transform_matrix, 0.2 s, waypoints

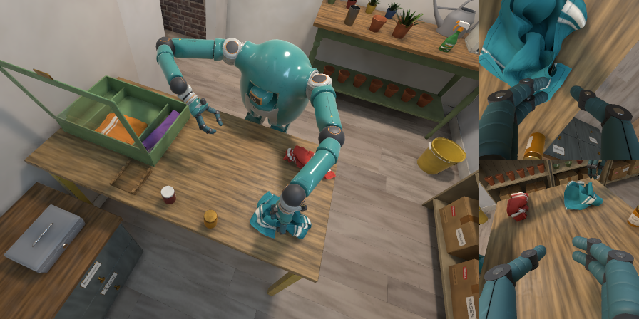R 449 -74 198, 1 84 -54, 100 -6 -7, 36, tips 0 -27 146, 12 26 147, -12 26 147. L 659 358 113, 0 -1 -100, 79 61 0, 30, tips 0 24 145, 12 -23 147, -12 -23 147. Base. Camera 1080 342 1021, -53 -23 -81, -52 85 9
right matrix: 0.094 0.995 0.013 0.449 0.540 -0.063 0.839 -0.074 0.836 -0.072 -0.544 0.198; gripper: 0.036; thumb: 0.000 -0.027 0.146; index: 0.012 0.026 0.147; middle: -0.012 0.026 0.147
left matrix: -0.613 0.790 -0.001 0.659 0.790 0.613 -0.006 0.358 -0.005 -0.004 -1.000 0.113; gripper: 0.030; thumb: 0.000 0.024 0.145; index: 0.012 -0.023 0.147; middle: -0.012 -0.023 0.147
base: 0.000 0.000 0.000

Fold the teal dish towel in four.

right matrix: 0.021 1.000 0.001 0.446 0.463 -0.011 0.887 -0.055 0.886 -0.018 -0.463 0.193
left matrix: -0.645 0.764 0.003 0.670 0.764 0.645 0.002 0.366 -0.001 0.004 -1.000 0.105
